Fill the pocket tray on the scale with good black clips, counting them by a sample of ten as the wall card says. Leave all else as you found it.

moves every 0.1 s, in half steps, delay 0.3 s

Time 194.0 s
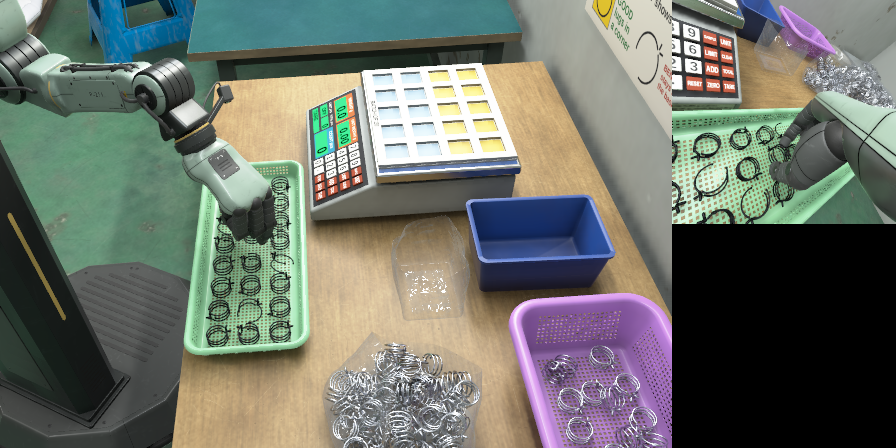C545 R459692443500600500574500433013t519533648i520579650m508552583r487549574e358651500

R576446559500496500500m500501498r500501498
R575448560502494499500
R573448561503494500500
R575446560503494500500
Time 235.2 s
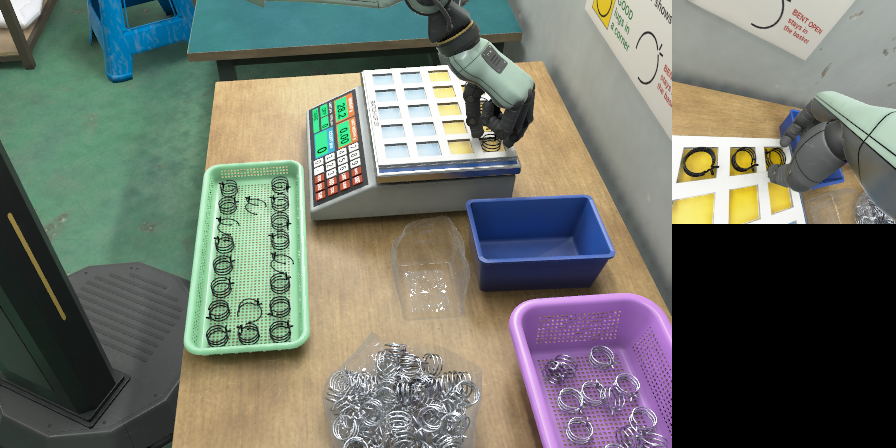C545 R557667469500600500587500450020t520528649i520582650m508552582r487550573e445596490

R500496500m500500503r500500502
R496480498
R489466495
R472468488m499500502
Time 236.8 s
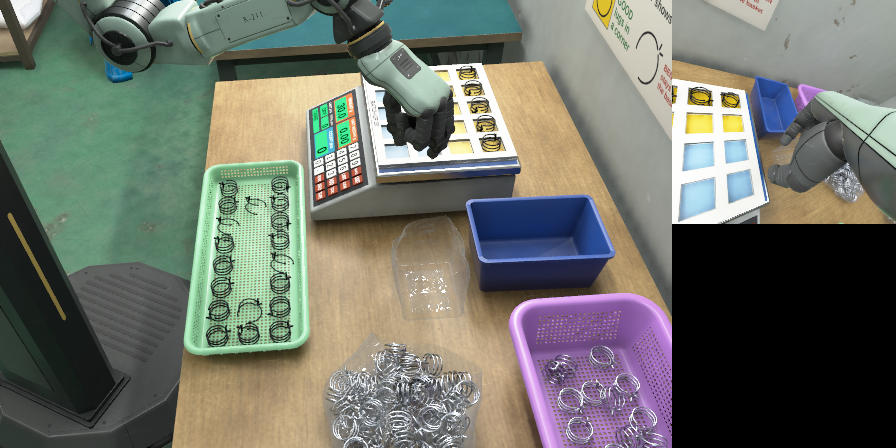C545 R522659453501600500581499441021t520528649i520584650m508553590r487548579e415629487

R404512455501510502500
R408528457500512503500
R412542459500512503500
R413548461500512503500
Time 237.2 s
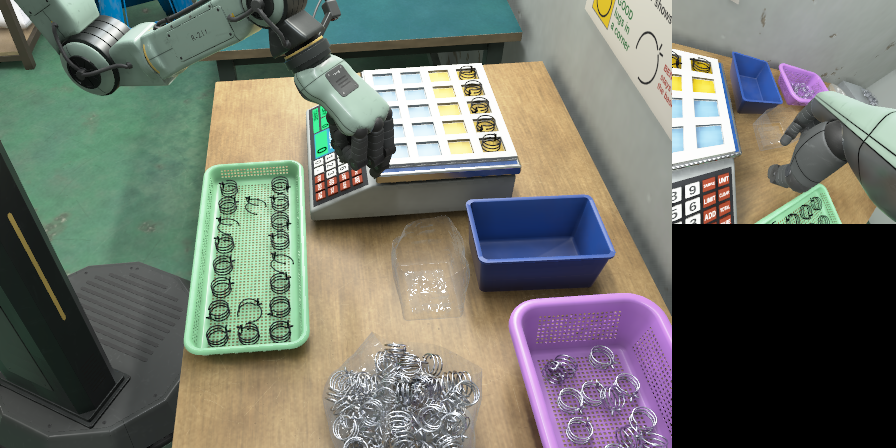C545 R500660443501600500576499435021t520528649i520584650m508553590r487548579e400639485

R413550461500510503500
R415552463500510503500
R415552463500510500500
R416552461500510500500
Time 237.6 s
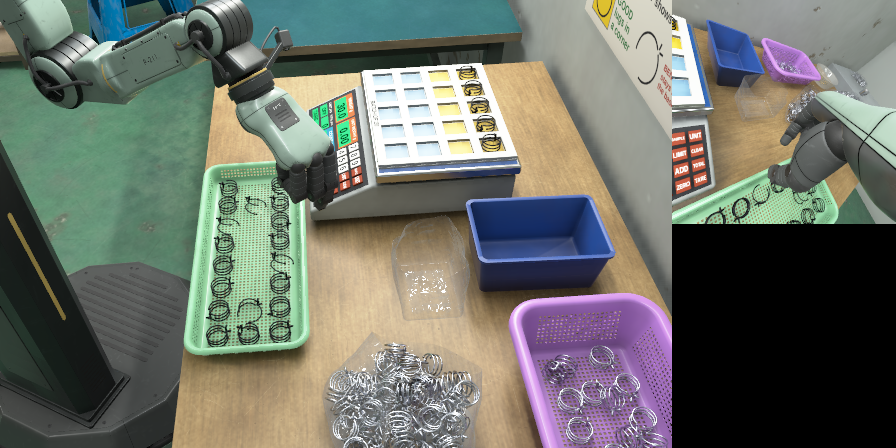C545 R481668434501600500570500428021t520528649i520584650m508553590r487548579e385645487

R419552462498510501500
R425550467498508501500
R440548474500506500500
R464544484
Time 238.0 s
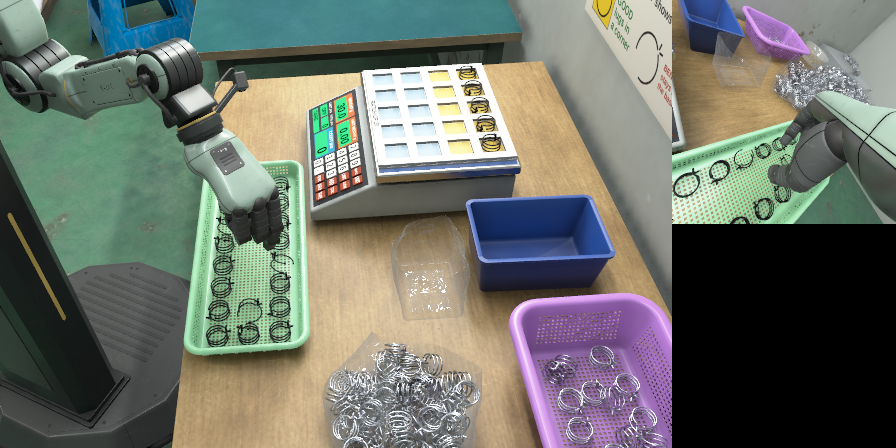C545 R462679425500600501564500423021t520528649i520584650m508553590r487548579e371649491

R484536494498502501500
R494518499
hold
hold
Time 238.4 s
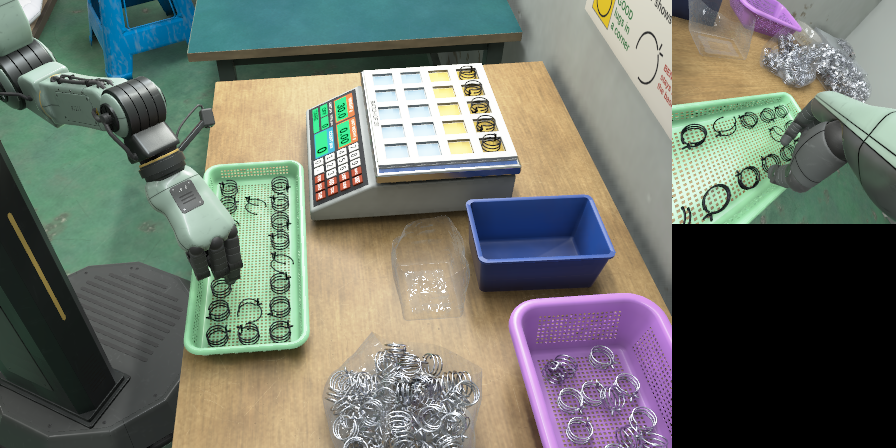C545 R449690419501600501561500421021t520528649i520584650m508553590r487548579e363650495

hold
hold
R500514497500502500500
R501528494500504500500
R500526497
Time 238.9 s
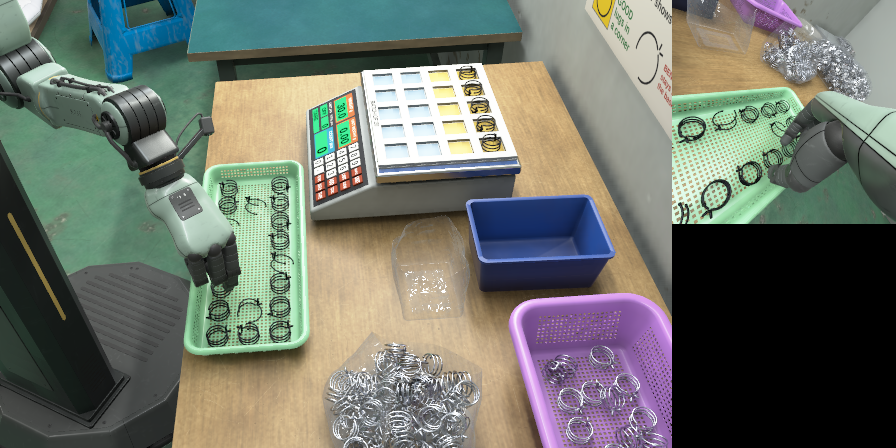C545 R448692419500600500561500420021t520528649i520584650m508553590r487548579e362650495

R500518500t500502500i500499500
R500510500500500500500t500505500i500495500
R500506500
Rt500504500i500495500
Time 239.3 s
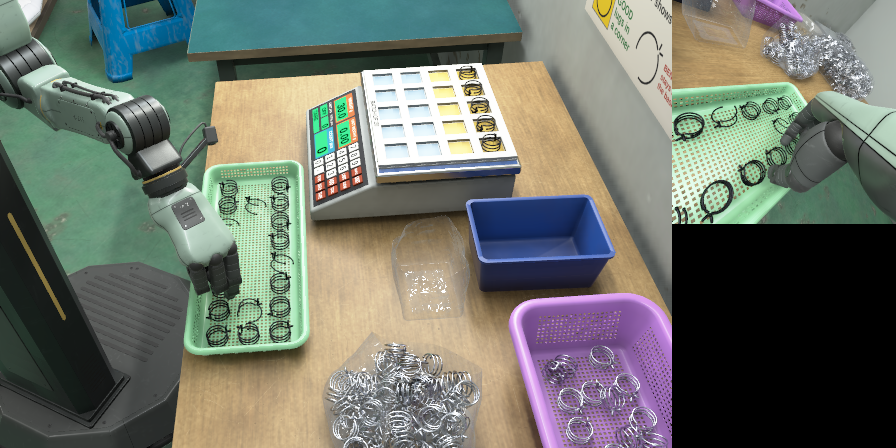C545 R448697419500600500559500419021t520528649i520584650m508553590r487548579e362650495

Rt499500500i500499500
Rt500504499i501496499m500500499r500500499
Rt501506498i501494498m500499496r500500496
R500498500
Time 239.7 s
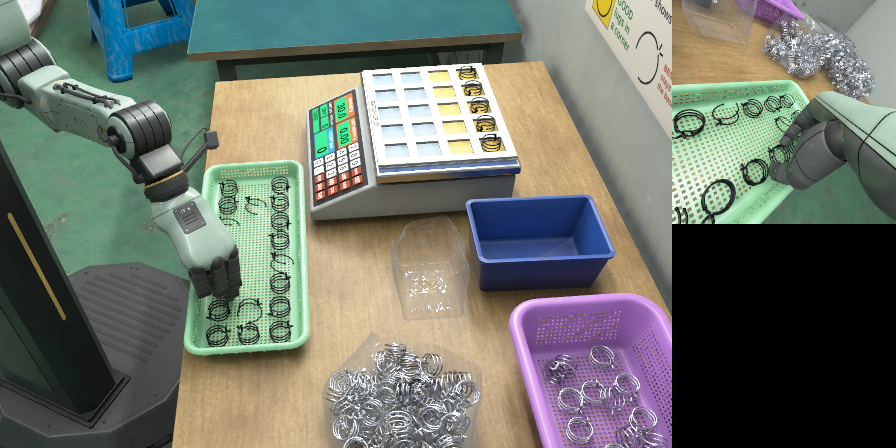C545 R448698419500600500559500419015t520532649i520580650m508553590r487548579e362650495

R500480500t501506499i501494499m500500496r500500496
R502460503m500500496r500500497
R512444514500498500500m500500496r500500497
R525434529501496502500i500494499m500500496r500501497
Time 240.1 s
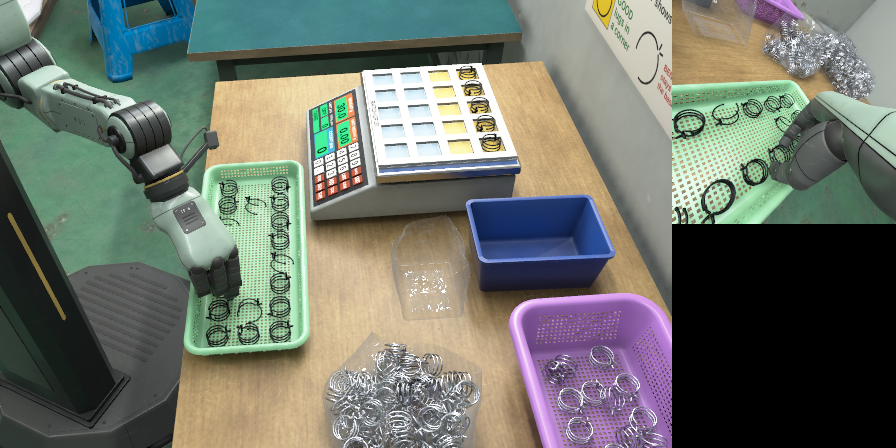C545 R448698419500600500559500419013t520533648i521579650m508552586r487549576e362650495

R542436546501494502500
R557444560500494500500m500501497r500501498
R562450566500494500500
R562450566503494500500m500501498r500501498
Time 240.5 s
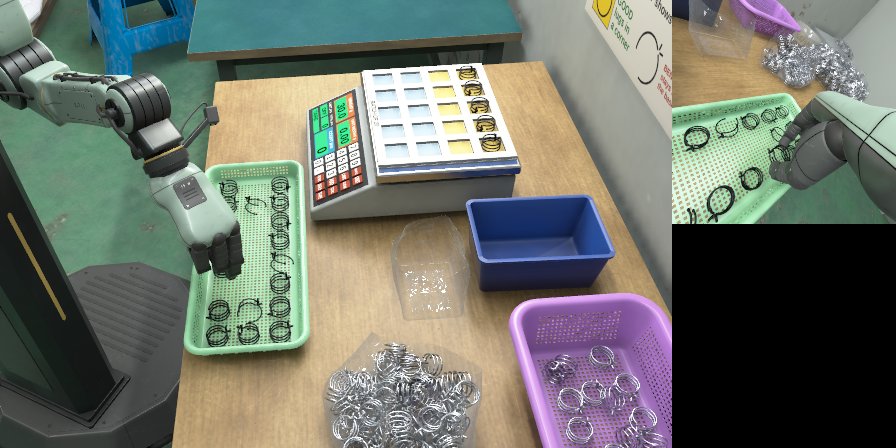C545 R452684423500600500561500420013t520533648i521579650m508552581r487549572e365650494

R561450565503494500500
R561450565500494500500
R562452566500492500500
R563452568503492500500
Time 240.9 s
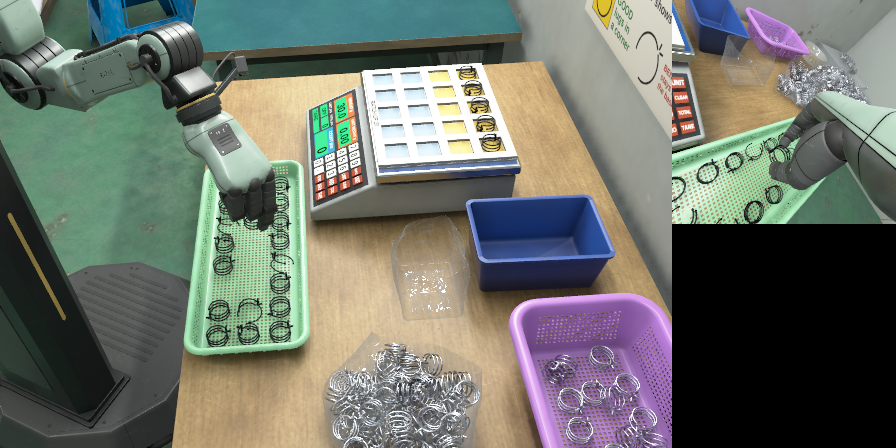C545 R464674436500600500564500423014t520533648i520579650m508553578r487550570e370649493

R563462568503494500500
R566472568502492499500
R568484572502492499500
R568494575500492500500
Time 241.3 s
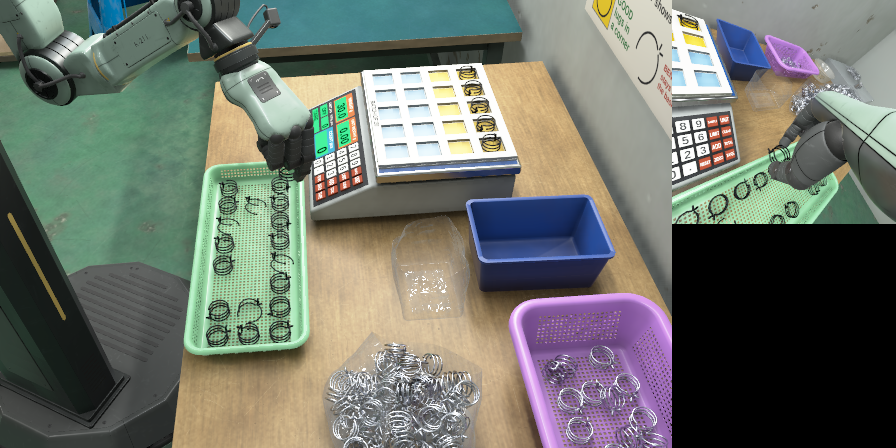C545 R477664451500600500567500426014t520533648i520579650m508554578r487551569e382647493

R569498576500492500500
R571500575502494499500
R569500576502494499500
R568500575502492499500
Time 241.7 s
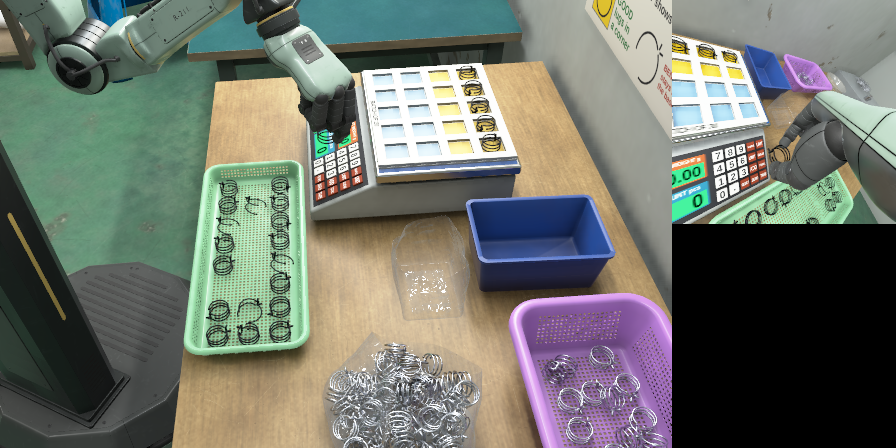C545 R492660467500600500571500430014t520533648i520579650m508554578r487551569e393643496

R568498575502492499500
R571498575500494497500
R571500575500494497500
R568500575502494499500
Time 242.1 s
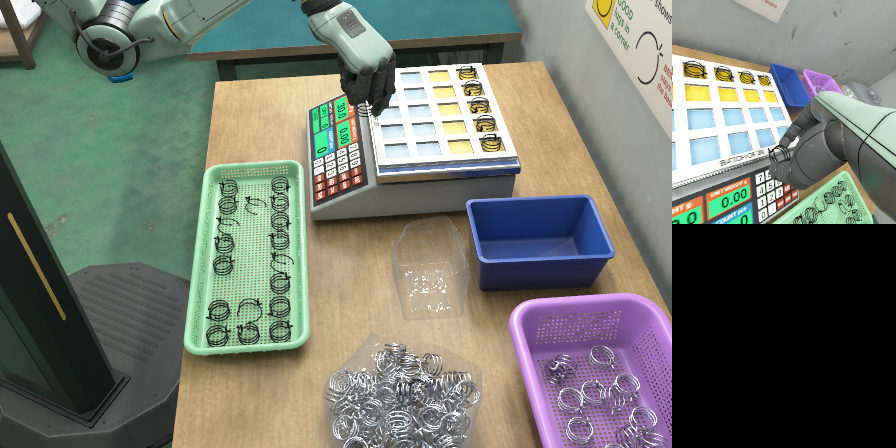C545 R508660484499600500575501434014t520533648i520579650m508554578r487551569e404638501

R568498575500494500500
R569500573500494497500
R564506570500494497500
R555512559
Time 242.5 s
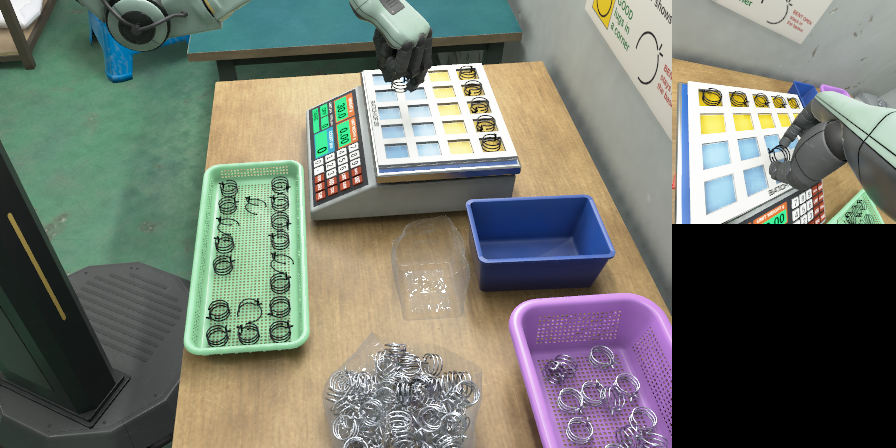C545 R525660503499600500578501438014t520533648i520579650m508554578r487551569e419627510

R541516544500498497500
R527518527
R512512514
hold
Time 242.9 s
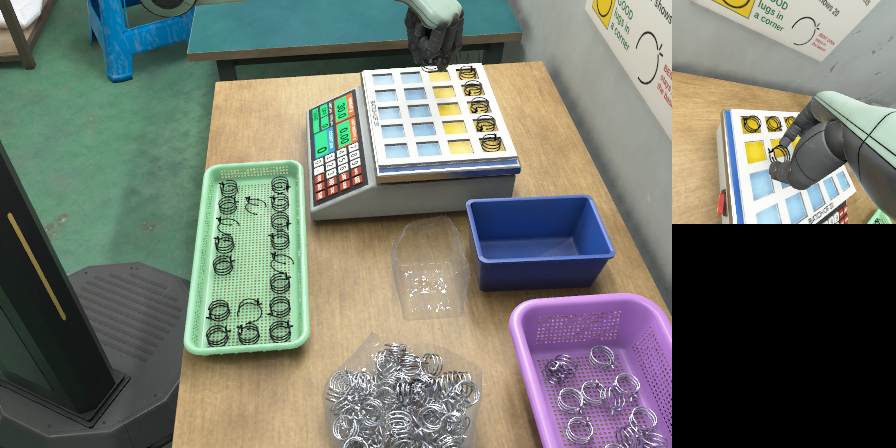C545 R537661516499600500580501440014t520533648i520579650m508554578r487551569e427619515

hold
R500500497
hold
R500506500500504500500
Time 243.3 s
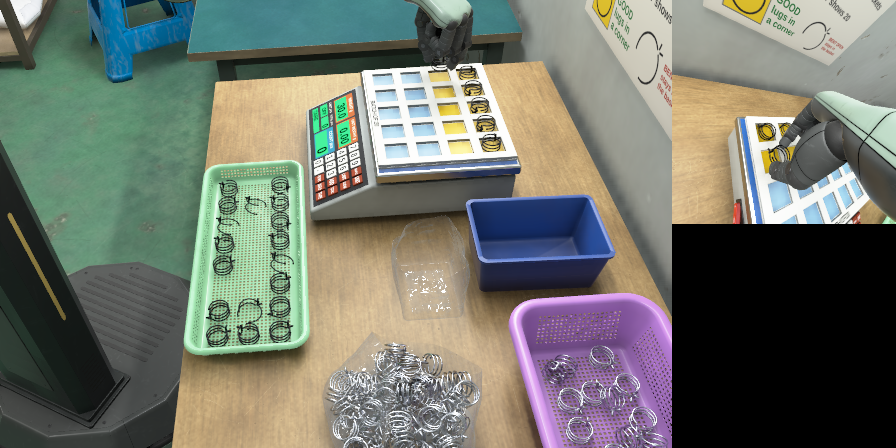C545 R541664520500600500580500441014t520533648i520579650m508554578r487551569e430616517

R501514502500510500500
R501518502500510500500t500503499i500497499
R503514500500506500500t500501500i500499500
R500510500t500499500i500501500
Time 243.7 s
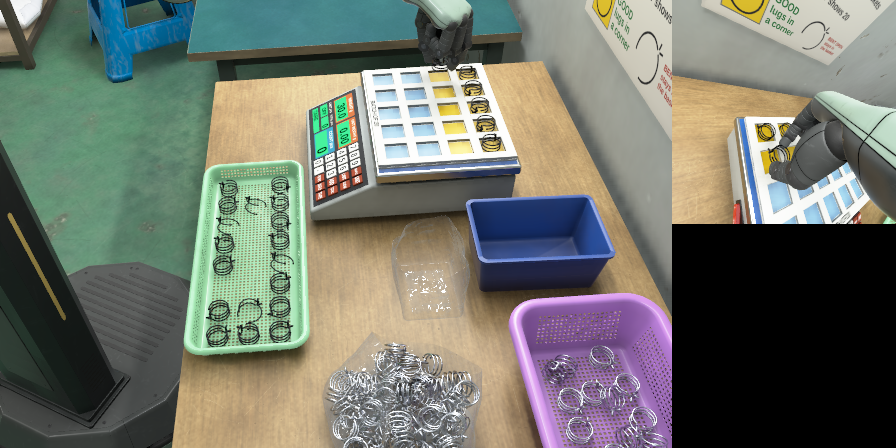C545 R541664520500600500580500440014t520533648i520579650m508554578r487551569e430616517

hold
Rt500499500i500501500
R500496500t500499500i500501500
R500496500t500497500i499503500
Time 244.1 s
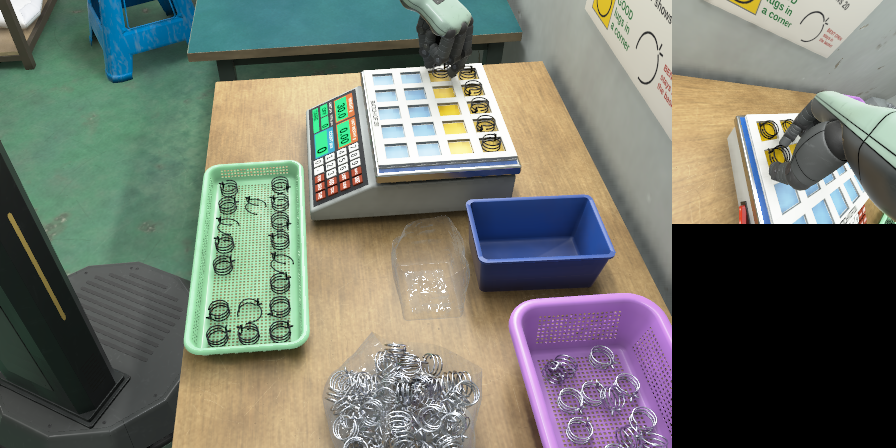C545 R541668520500600500577500436015t519532649i520580650m508554578r487551569e431614518

Rm500500501r500500501
Rm500499506r500499505
Rm500500505r500499506
Rm500501505r500499507
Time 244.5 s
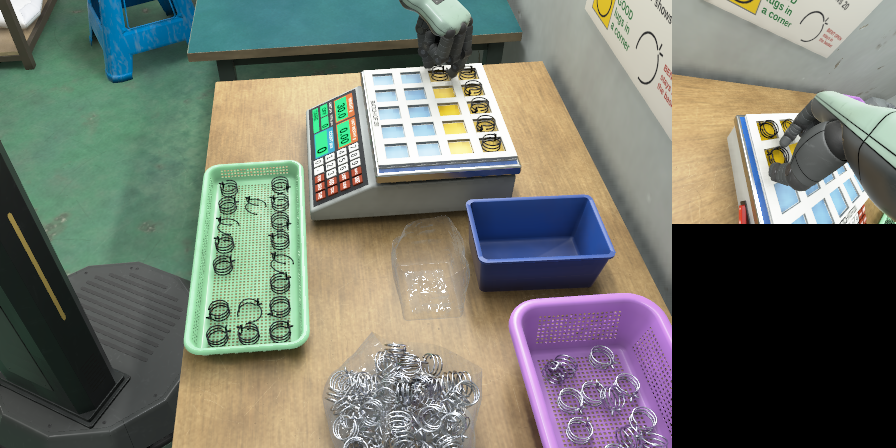C545 R541667520500600500577500436018t519531649i520582650m508554578r487551569e431614518

R499490498m499501504r500499505
R494472495r500499504
R479464481m500500503
R458468461500502500500
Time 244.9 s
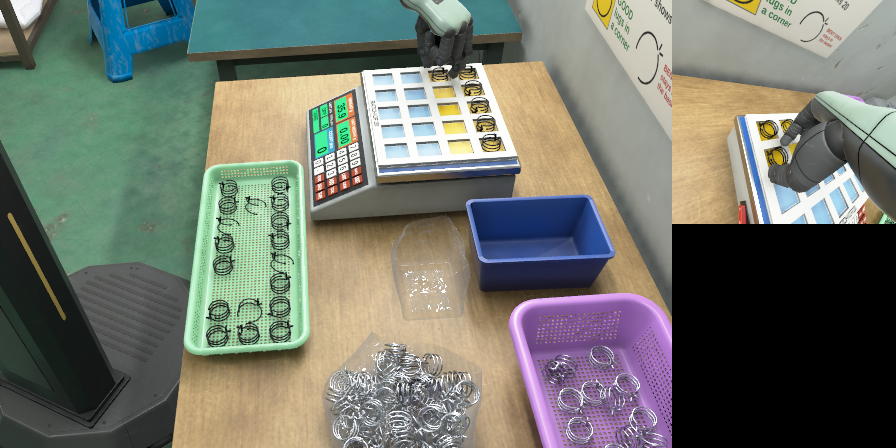C545 R541667520500600500577500436020t519529648i520584650m508553583r487549575e431614518

R439480442500504500500m500500502
R430492432501504502500
R425500428500504503500m500499502
R425502428498506501500
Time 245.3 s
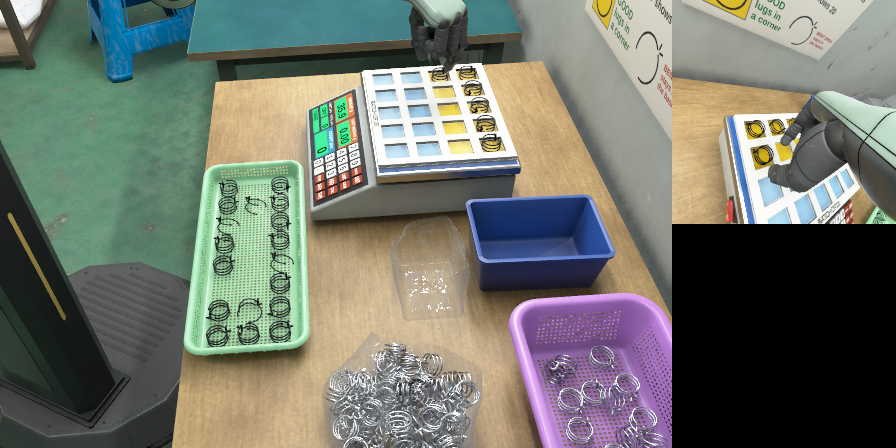C545 R536661516500600500576500435021t519529649i520584650m508553587r487548579e427619516

R423502427498506501500
R422502428500506503500
R423502430500506503500
R423502427500506503500
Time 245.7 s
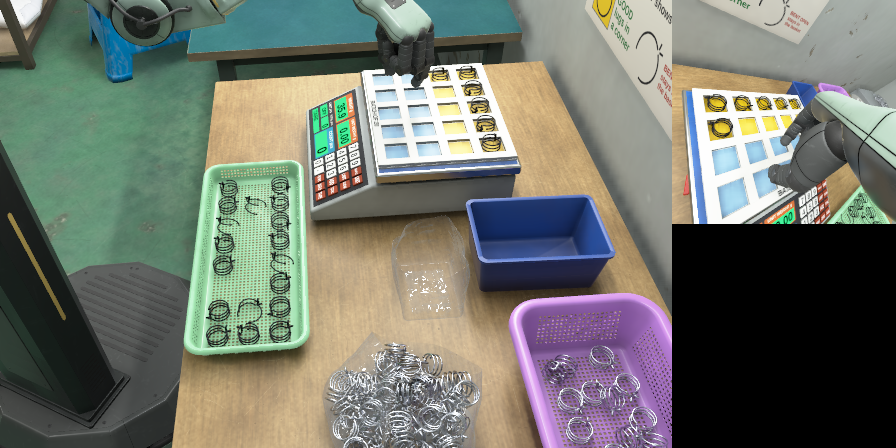C545 R521660500501600500574499433020t519529649i520584650m508552589r487548579e414631508

R425500426500506503500
R425500428498506501500
R425502428498506501500
R423506427500506503500
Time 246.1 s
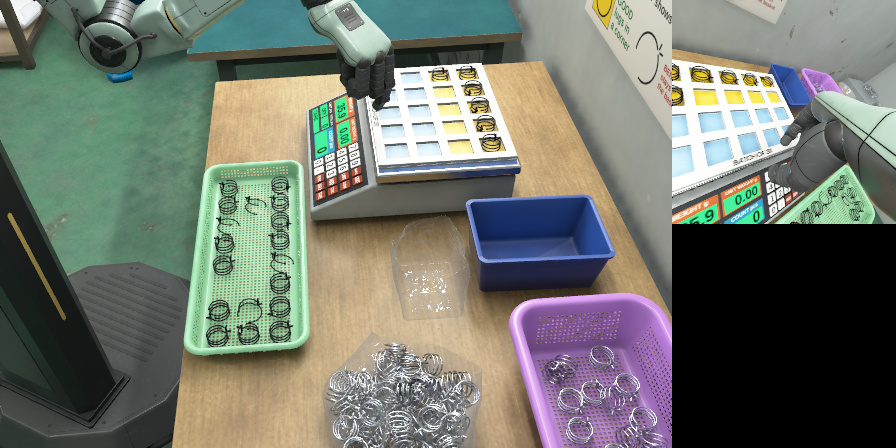C545 R504660484501600500571500430020t519529649i520584650m508552589r487548579e401639502

R425516428501506502500
R430532432500506500500
R433544437498506501500
R433548437498506501500
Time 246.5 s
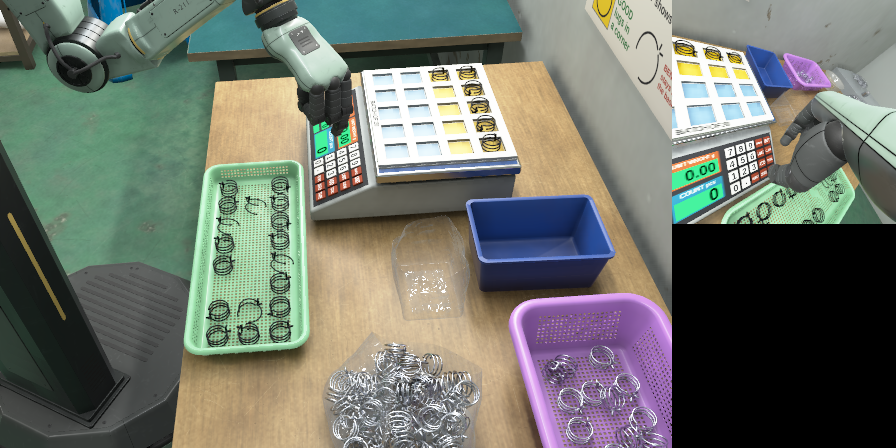C545 R487660468500600500568500427020t519529649i520584650m508552589r487548579e389645497

R434550439498506501500
R434550439498504501500
R434550439498504501500
R433550437498506501500
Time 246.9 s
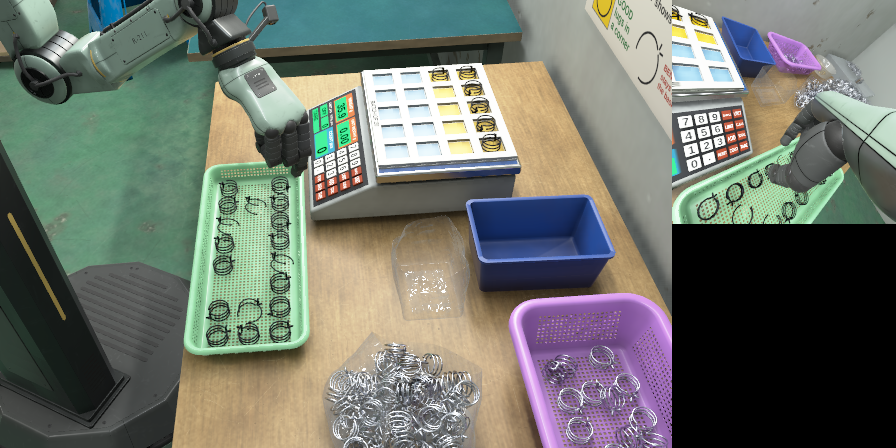C545 R472669454500600501565500424020t519529649i520584650m508552589r487548579e375649496

R437550442499506498500
R443550447499504498500
R457546460
R477542477498502501500
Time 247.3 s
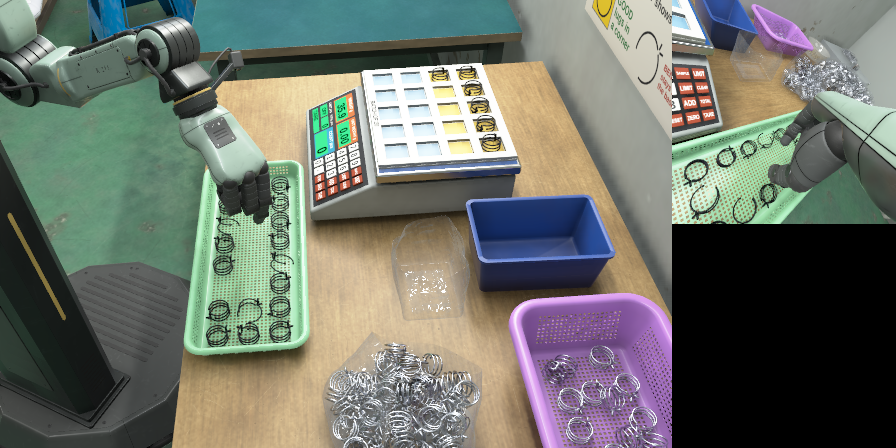C545 R457680440500600501562501422020t519529649i520584650m508552589r487548579e363650497

R491530491
R496514498
hold
hold
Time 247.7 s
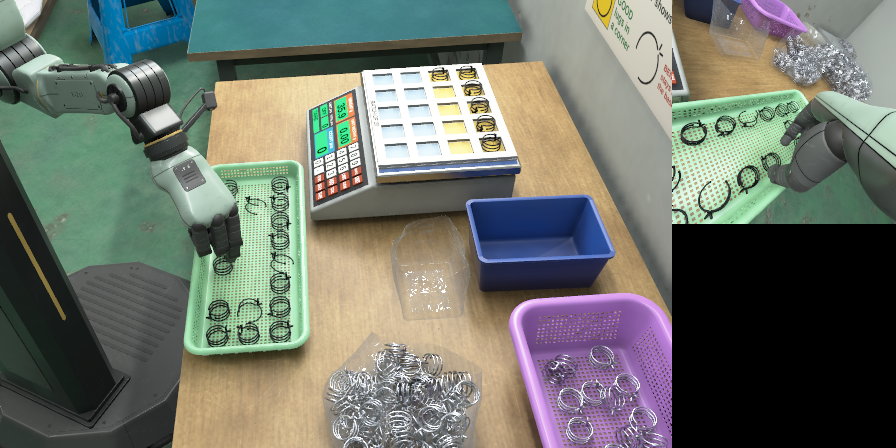C545 R448690431500600501561500420020t519529649i520584650m508552589r487548579e357651500

hold
hold
hold
R502498499
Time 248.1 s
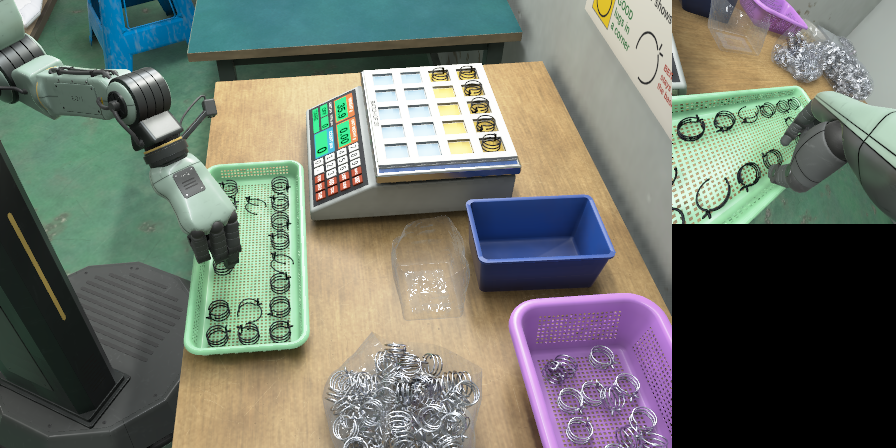C545 R447692430500600500560500420020t519529649i520584650m508552589r487548579e357651500

hold
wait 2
R500516500
R498530501
R498530501
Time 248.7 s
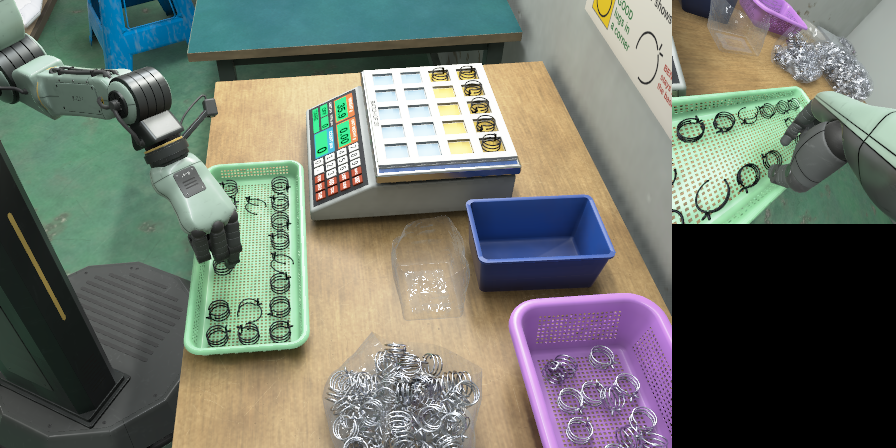C545 R448692430500600500560500420020t519529649i520584650m508552589r487548579e357651500

R500520500t500501500i500497500
R500512500t500505500i501493500
R500504500
R500502500t500504500i501493500
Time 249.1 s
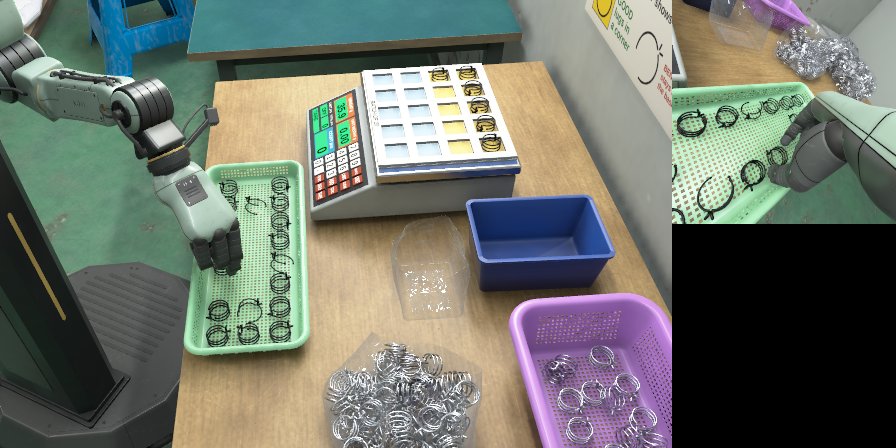C545 R448696430500600500560500420020t519529649i520584650m508552589r487548579e356651500

Rt500501500i500496499
Rt501505499i501493498m500500498r500500498
Rt501506499i501493498m500499496r500500496
R498498501t501508498i501493498
